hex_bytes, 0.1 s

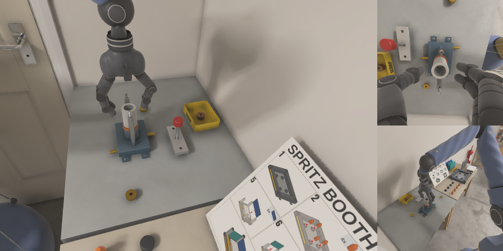R -143 430 534, 1 100 -2, -96 0 -29, 71, tips 0 -47 176, 15 46 178, -15 46 178. Base. Camera 578, 6 68 73, 100 -8 0

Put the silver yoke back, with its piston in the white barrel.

8137CE77E80080080086B800800800800800800800800800800800800
